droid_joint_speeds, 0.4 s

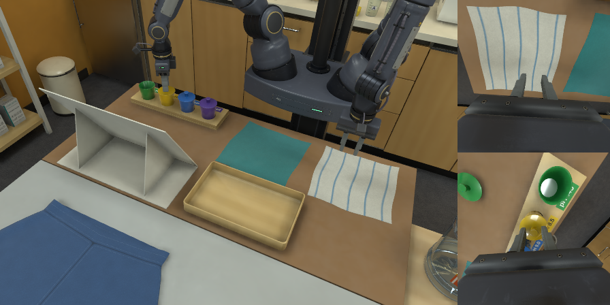R joints 29 25 -33 114 5 28 -1, 255 -497 102, 0 0 -100, -86 -50 0, 32. L joints -24 30 -27 137 -25 16 25, 300 197 112, 0 0 -100, 1 -100 0, 32. Torso joints 586. Base. Camera 1170 180 822, -66 -30 -69, -43 90 3

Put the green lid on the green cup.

[-0.19, -0.06, -0.02, -0.15, -0.15, 0.24, 0.03, 0.71, 0.00, 0.00, 0.00, -0.01, 0.00, 0.00, 0.00, 0.71, 0.000, 0.000, 0.000, 0.000]
